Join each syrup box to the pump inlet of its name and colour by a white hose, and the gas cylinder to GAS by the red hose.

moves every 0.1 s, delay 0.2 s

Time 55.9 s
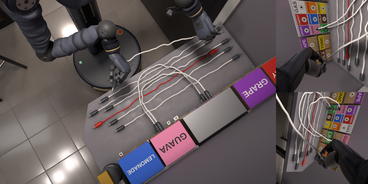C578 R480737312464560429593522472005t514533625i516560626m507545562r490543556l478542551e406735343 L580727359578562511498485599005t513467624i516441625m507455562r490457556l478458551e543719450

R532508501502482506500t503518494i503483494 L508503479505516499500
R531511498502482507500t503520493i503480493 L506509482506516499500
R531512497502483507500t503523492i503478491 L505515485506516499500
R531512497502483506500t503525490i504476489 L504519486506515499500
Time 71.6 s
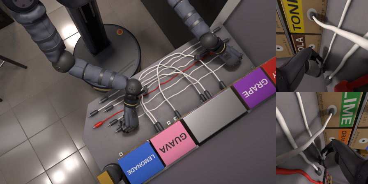C578 R481775265442571459552494415003t513534624i515561625m506544573r490540564l479539558e421731331 L619774351562570534447506585003t513466624i517440625m507457572r490459564l479460558e530727418

R498488507m500500497r500500497l501501498 L493490505t505477491m500500497l501500498
R495475512t504519493i504479492m500500497l501501498 L490476510500501501500i499524489m500500497r500500497l500500498
R490464519500499500500t503512497i502487496m500500497r500500497l501501498 L489460515t508483495i498519492m500500497l500500498
R485461526500498500500m500500497l500500498 L486454520500502500500t509488496i497515494m500500497r500499497l500500498
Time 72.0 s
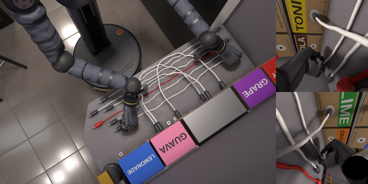C578 R481770267442571460552494415003t513534624i516561625m507544569r490540561l479540556e419731331 L617769352562571533448506585001t510465623i521441625m507457568r490459561l479460555e529729423

R482464530500498500500t503515495i502484494m500500497r500501497l500500498e477503506 L484454523501502500500t509484495i499517493m500500497r500499497l500499498
R480472534500497500500t503519493i503482493m500500497l500500498 L482459527501502500500t507480493i500519492m500500497l500499498
R478481538500497500500t502521492i503479492m500500497r500501498l500501498 L479469533501502500500t503477491i502521491m500499498r500499498l500499498
R476486542500497500500t502523491i504477490l500501498 L475478539501503500500t502474490i503523490
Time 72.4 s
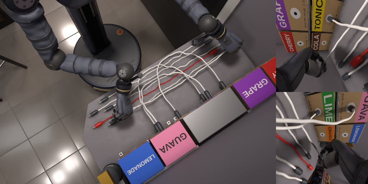C578 R473754280444571457556494417004t514534624i516561625m507544565r490541558l479541553e408733335 L610750362563571532451506587004t517467624i517440625m507457565r490459558l478459553e528730435

R476489544500497500500t503525490i505475489m500501498r499501498 L471485543501503500500m500499499r500499499
R478489543500496500500t503525490e476504531 L470489544501503500500m500499499r499499499
R485487540500493500500r500501499e480504538 L469490543502504500500t502475490i501524489
R498483531499490499500t503523491i504476490r500501499e489503531 L474487532502506500500
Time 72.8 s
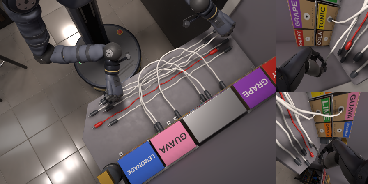C578 R463749298448572454560493421003t513534624i515560625m507545563r490542556l478542551e396735345 L598743379565570529455505589003t515466624i521440625m507455563r490458556l478459551e522729455

R517479513499486498500t502516495i503484494e503502508 L486481505502509499500
R532477496500484498500t502511497i501488496e515501488 L499476478503512499500t507476491
R539477486500483498500 L508476461504512500500t506477491i503522491
R540477484500483498500t506512497 L512478455504512500500t505484495i502515495l500499499
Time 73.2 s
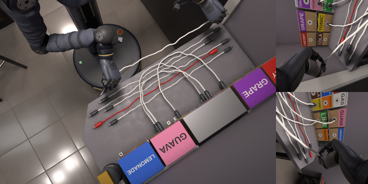C578 R469740305459572444574491434003t511534624i518560626m507545563r490543556l478542551e396736350 L591734383570568522468503595004t513466624i516440625m507455562r489457556l478459551e524725465

R539476486499483498500t505515495i501487495 L512478456503513500500t503488496i501511496
R538475488499483497500t505518494i502484494e521493467 L509480461502514499500t503485495i502514495
R538476489500483497500t504521493i503481493e520491466 L505486467503516499500t502483494i503517493
R539479490500483497500t504522492i504479492e520491473 L501491472503518499500t502480493i504520492
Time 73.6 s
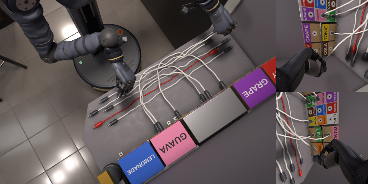C578 R487730299477573435588488455004t513534624i516560625m507545563r490543556l478542551e407734339 L596725363573567512486497599005t516467624i515439625m507455562r489457556l478458550e539721451

R541484495500482497500t504525490i504476490 L499495477503518499500t502478492i504522491
R543489502499482497500t504526490i503475489 L497498481503518500500t502475491i504524490
R544494508499483497500e517491483 L496498483503518500500
R544498511500483497500t506526490e515487476 L495499484503518499500
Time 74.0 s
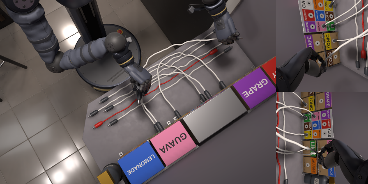C578 R506722297497573431597484480004t512534624i515560625m507545563r490543556l478542551e416731329 L596723352575566496513492599004t514466624i516440625m507455562r489457556l478458550e547716449

R544500511500483497500e515487479 L495500484504518499500t504476490
R545500511500483497500e517487482 L496500483504518499500
R545500512500482497500e518487483 L496499483503518499500
R545500512500482497500e519487486 L496501484504518499500
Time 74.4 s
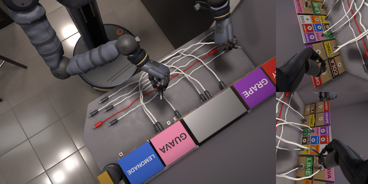C578 R526721302517572433598481504004t512534624i515560625m507545562r490543556l478542551e424725321 L594723344573565479539485591004t514466624i516440625m507455562r489457556l478458550e553710447

R545500512500483497500 L496502483504518499500
R546501510500483497500 L498503481504518500500
R547504506500483497500 L499505479504518500500
R545506501500484497500 L501507478503517499500
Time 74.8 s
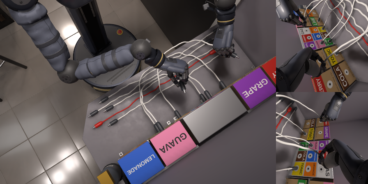C578 R547721307537570439593477530004t512534624i515560625m507545562r490543556l478542551e434719316 L593723336566566465561480576004t514466624i516440625m507455562r489457556l478458550e558706442

R541509496500486498500 L503511476503516499500t503477491i505525489
R535510492500489498500 L505513477503514499500t502478492i504524490
R527509492500492498500 L505512480502511499500t501486495i503516494
R517507494500494499500 L503508486501508500500t501488496i501514495
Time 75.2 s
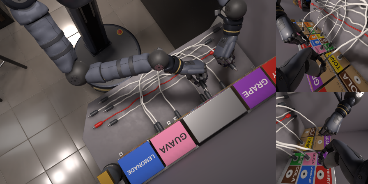C578 R566724306550569448584475548004t512534624i516560625m507545562r490543556l478542551e444710311 L594728325557568453577475558004t514466624i516440625m507455562r489457556l478458550e560703432

R508504498t506524490i504478490 L500503494501504500500t504491498i497511496
Rt505517494i503485494r500501500 L500500499t505490497
Rt505512496i502489496 Lt505488497
Ri502489497
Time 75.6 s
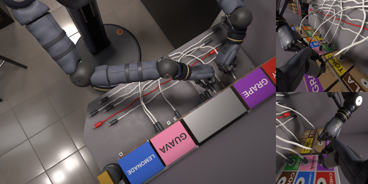C578 R571726305554568450581474552004t512534624i516560625m507545562r490543556l478542551e447707310 L595730321553568450581474552005t513468624i516440625m507455562r489457556l478458550e561703427

Rt503512497
Rt502513496
R499500499
Lt501488496
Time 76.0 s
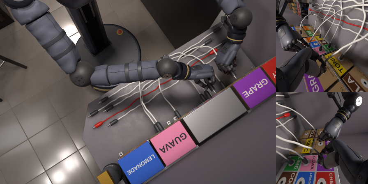C578 R571726305554568450581474552005t514533624i516561626m507545562r490543556l478542551e447707310 L595730321554568450581474552005t514468624i516440625m507455562r489457556l478458550e561703427

hold
hold
hold
R501501499501500500500 L501501499501499501500
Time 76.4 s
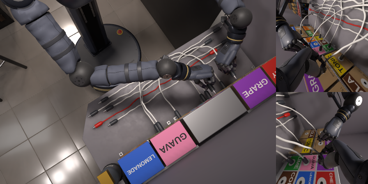C578 R571726305554568450581474552004t513533624i516561626m507545562r490543556l478542551e447707310 L595730321554568450581474552005t513468624i516440625m507455562r489457556l478458550e561703427

R501502499502499501500 L502502498502499501500
R501502499503499502500 L502502497502500501500
L501502498502500501500
R501500499 L501500497
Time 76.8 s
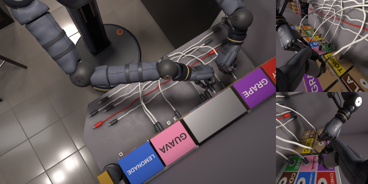C578 R571727305553570453581474552004t513533624i516561626m507545562r490543556l478542551e448705309 L595731321553570452581474552005t513468624i516440625m507455562r489457556l478458550e561702425

R501500498 L502499497
R502499497 L502499496
R502499496 L501499496
hold
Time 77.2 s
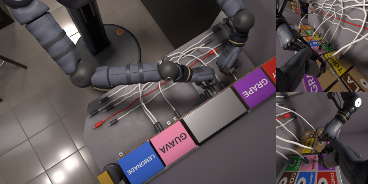C578 R572727304553571453581474552004t513533624i516561626m507545562r490543556l478542551e448705309 L596731319553571453581474552005t513468624i516440625m507455562r489457556l478458550e561702423

L500499499
Rt502515496i502485495
R500499499t501512497i501488496
hold
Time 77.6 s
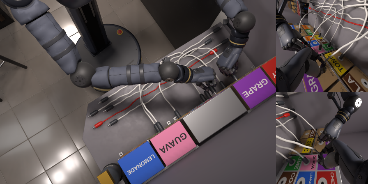C578 R572727303553571453581474552004t514534624i516561626m507545562r490543556l478542551e449704309 L596731319553571453581474552005t513468624i516440625m507455562r489457556l478458550e561701422

Rt501514496i502487496
Rt502517494i503484494
Rt502519493i503482493 L500500499
Rt502521492i503480492
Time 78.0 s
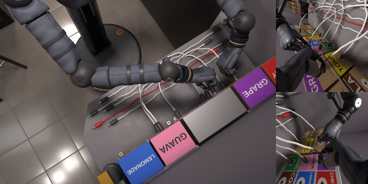C578 R572727303553571453581474552004t514533625i516560626m507545562r490543556l478542551e449704309 L596731319553571453581474552005t513468624i516440625m507455562r489457556l478458550e561701422

Rt503524491i504478490
Rt503526490i505475489
Rt502522492i501479491
Rt502523491i497479491
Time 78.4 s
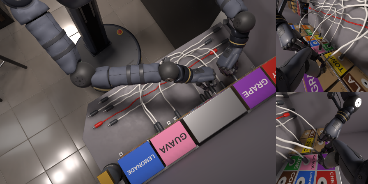C578 R572727303552571453582474552003t514534624i523559625m507545562r490543556l478542551e448704309 L596731319553571453581474552005t514468624i516440625m507455562r489457556l478458550e561701422

Rt505525490i503478490
Rt505526490i502476490
Lt500488497
hold
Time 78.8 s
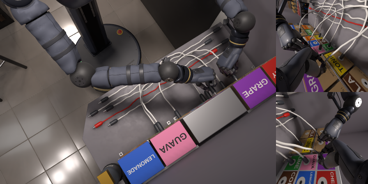C578 R572727303553571453581474552004t512533624i516559625m507545562r490543556l478542551e449704309 L596731319553571453581474552005t514468624i516440625m507455562r489457556l478458550e561701422

hold
Lt500485496i502513496
hold
Lt500487496i502512496
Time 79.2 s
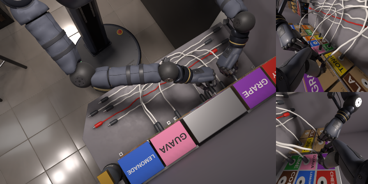C578 R572727303553571453581474552004t513533624i520559626m507545562r490543556l478542551e449704309 L596731319553571453581474552005t513468624i516440625m507455562r489457556l478458550e561701422

R502499500t505526490i500477489 L501499499t501484495i503516494
R503497500 L501498498t501482494i503518493
R503497498 L501499496t502479492i504521491
R502500495 L502500495t502476491i504523490
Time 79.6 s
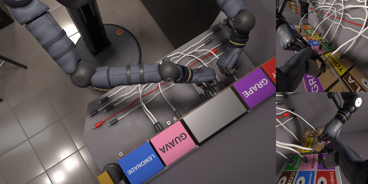C578 R572726303553571453581474552004t513533625i516559625m507545562r490543556l478542551e449704309 L596731319553571453581474552005t513467624i516440625m507455562r489457556l478458550e561701422

R502501493 L503500494t502475490i503524489
R502501491 L502500494
R502501490 L503499493
R502502489500501500500 L503501492
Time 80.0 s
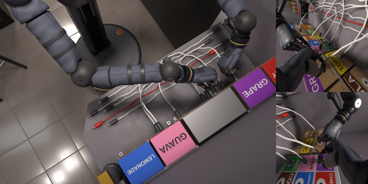C578 R573726303553571453581474552004t516533625i516559625m507545562r490543556l478542551e450703308 L597730318553571453581474553004t513466624i520441625m507455562r489457556l478458550e561701420

R502502488 L502501491
Rt500527489
Lt503476491
hold
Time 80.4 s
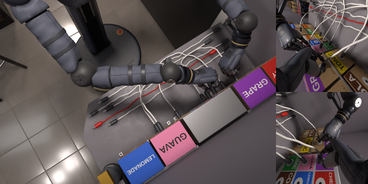C578 R573726302553571453581474552004t516533625i516559625m507545562r490543556l478542551e450702308 L598730317553571453581474553003t514466624i522441625m507455562r489457556l478458550e561700419

R501502492 L501502495
Rt500525490i504478491 Lt503477491
R500503494t500513496i502489496 L500502496t501489497i498512496
R499503496t500499500i499500500 L499503499t499500500i500499500
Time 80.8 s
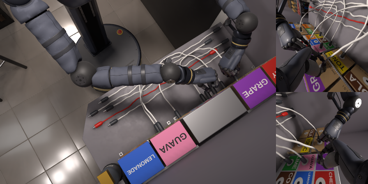C578 R573725302553571453581474552004t516533625i516559625m507545562r490543556l478542551e450702308 L598730317553571453581474553003t514466624i522441625m507455562r489457556l478458550e561700419

R498502501t500498500i499501500 L497503503t500502500i501498500
R496502506500500500500t500497500i499502500 L495502507t500502500i501498500
R495501510t501497500i500503500 L494501509t500503500i501497500
R496500510t500494500i499506500m500499503r500498502l500499501 L495500510500499500500t500505500i498495500m500501503r500501502l500501501
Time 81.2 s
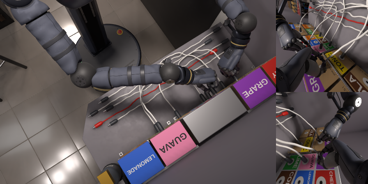C578 R572726302553571453581474552008t515530625i516562625m507545562r490543556l478542551e449704308 L597731318553571453581474552008t514469624i522438626m507455562r489457556l478458550e561701422

R498499507t500496500m500499504r500499504l500499503 L497500507t501505500i497496500m500502507r500501504l501502504
Rm500499508r500498507l500499503 Lt501503500i495497500m500502508r501503505l501502506
R500501500i500501500m500500505l501499505 Lm500501507r500501506l501501503
R499501499r500500504 L500500498i497499500m499499505r500500504l501502503
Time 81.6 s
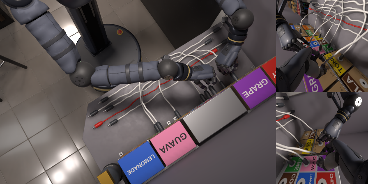C578 R571726305553571453581474552015t515526625i515567626m507544567r490542560l478540554e448705309 L595731321553571453581474553014t514474624i519434626m507457569r490459559l478460554e561702425

Rt499503500i500498500m499500505r500499504l501499505 Lt501498500i498500500m499499504r500500504l501501504
R498499499t499507500i500494500 Lt500494500i498505500r500500503
R497499499 L499500499m500500501
R498499499t500506500i500494500 Lt500495500i500506500r500500501l500500501
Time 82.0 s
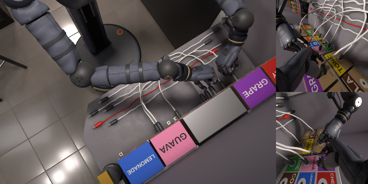C578 R571726305553571453581474552012t515528625i515566626m506543573r490540565l479539559e448705309 L595731321553571453581474553012t515472624i516434626m506456574r490460565l479461559e561702425

R499500499t501506500i501494500 Lt500496500i501507500
Rt500506500i501494500 Lt500496500i501507500
Rt500506500i501494500 Lt500496500i501507500
Rt500503499i500496499 L500500500t501491497i502510496
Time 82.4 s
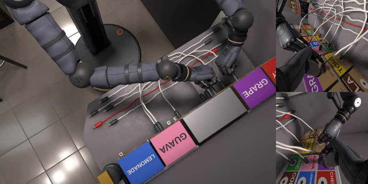C578 R570726305553571453581474552001t515535625i516559626m506544574r490540566l479539560e447705309 L595731320553571453581474553003t515467625i516441626m506456574r490460566l479461559e561702424

R501500498t502520491i503479491m500500498r500500498l500500499 L501500499t502477490i504524488m500500497r500500498l500499498
R502500496t504536481i507465480m500500497r500500497l500500497 L502498497t505464481i507535478r500500497l501500497
R503499494t506545472i510457470 L503497495t505461478i507537476m500500497
R504499490t506545473i510458471m500500497r500500497l501500497 L504497492t506459477i507539474m500500497r500500497l501499498
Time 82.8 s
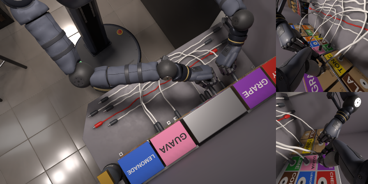C578 R570726305553571453581474552000t516537624i516556625m506544573r490540564l479539558e447705309 L595730320553571453581474553000t516464624i518445625m506456572r490460564l479461558e561702424

R506501485t506544473m500500497r500500497l501501498 L507498488t506458475i508540472m500500497r500500497l501499498
R507503481m500500497l501501498 L509499485m500500497l500500498
R508503477m500500497r500500497l500500498 L511500482i508541472m500500497r500500497l500500498
R509505474 L513500480m500500497l500500498
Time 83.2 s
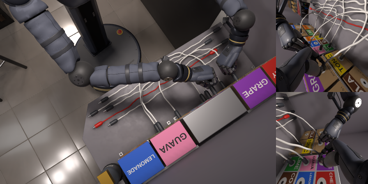C578 R571725304553571454581473553000t517539624i517557626m506544569r490540561l479540555e449703308 L595729320553571454581474553000t516463623i517445625m506456569r490460561l479460555e561701421

R509505471m500500497r500501497l500500498 L514500478
R509505470 L514500478i508542471m500500497r500499498l500499498
Rm500500497l500501498 L512499481498500499500
R507504478m500500497r499501498 L511500484
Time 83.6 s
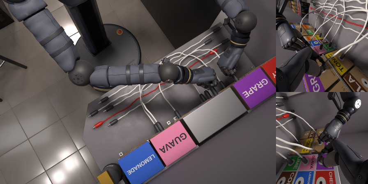C578 R572725303554571455580474553000t519539624i517558626m506544566r491541558l479540553e450701307 L596730318552572455581474552000t518463623i518444625m506456565r490460559l479460553e561700418

R505504484 L507500489m500499498r500499498l500499499
R503503489 L505501492
R501502492m500501499r500502499l500501499 L503501495
R501502493 L503500496r499498499
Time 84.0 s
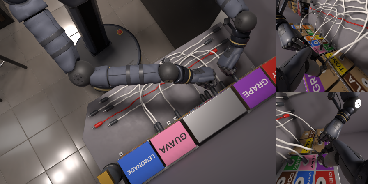C578 R571726303553571454581474553000t518540624i517558626m506544563r490541556l479541552e449703307 L596730319552572454581474552000t517463623i517444625m506455563r490458556l478458551e561701420

R502502493 L503500495
hold
R502501493 L503500495
Rt504541474 Lt505459476
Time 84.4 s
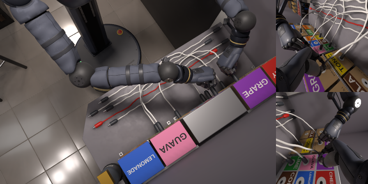C578 R571726303553571454581474552000t517540624i516558626m506545563r490543556l478542551e448703308 L596730319553571453581474552000t516462623i517444625m506455562r490457556l478458551e561701421

Rt503536479i508461476m500500501r500500501l500500501 Lt504464481i507538477m500500501r500501501
R500500494t500517492i503480491m500501504r500497503 L502498496t502483493i503519491m500502504r500500503l500501501
R498497495t498494500i499502499m500499506r500497506l501498505 L500496497t499504500i499496499m500503507r500502505l500501505
R496494497t498487501i499510500m500498509r500498506l501498507 L498493499t499511501i498489500m500501510r500502508l501502507
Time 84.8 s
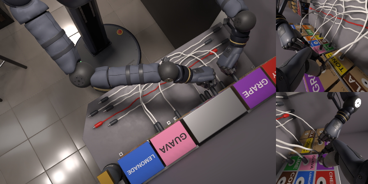C578 R571726303553571454581474552000t517539624i516558625m506545564r490542557l478542551e448704308 L596730319552571453581475552000t516463623i517444625m506456564r490457557l478458551e561701421

R493489500t498486501i499511500m500499505l501498507 L495488502499499499500t499512501i498488500
R489486504i499510500r500500502 L492486505t499510501i498489501r500501505
R478485506501503498500t500497500i500503500m500500502r500500502 L491487511498495501500t500503500i500497500m500499502l500500502
R463483505502506496500m500500502r500500502 L493487517495489502500
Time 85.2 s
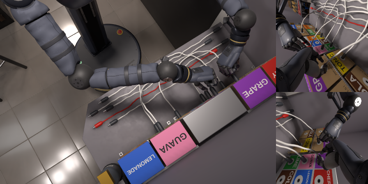C578 R569722303553571453581474552015t515526625i515568625m506544571r490540563l479539559e446704307 L594726319553570453581474553015t515474624i515432625m506457573r490460565l479460558e562701424

R451486502503509496500i500498500m500500502r500500502 L495488518494485503500t500499500i500502500
R446489498504511495500m500500502r500500502 L497490516493484503500
R446494495504513495500 L498493515493484503500
R447498494503515497500 L499495514493485503500i500501500
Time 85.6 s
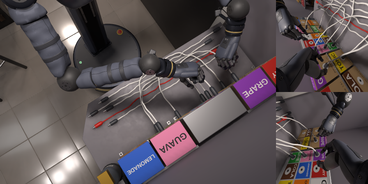C578 R550716304552570450585466540015t515526624i515568625m506544573r490540565l479539559e430714307 L592721327560569459569482570015t515474624i515432625m506456574r490460566l478460559e561703434

R452503493502516499500 L501496514493485503500
R459510491502518502500 L501498515494484502500
R465515490501519504500 L501499515494483502500
R469517490501519505500 L502501514494483502500
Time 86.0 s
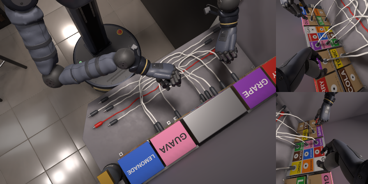C578 R528717300540571442591463518015t515526624i515568625m506544574r490540566l479539559e414723314 L592719334566567467551493586015t515474624i515432625m506456574r490460566l478460559e557707442

R470518489501519506500 L503503514495484502500
R471518489501519506500 L503505514495484502500
R471518489501519506500 L504508515496483502500
R471518489501518506500 L505512516497483502500e479519500
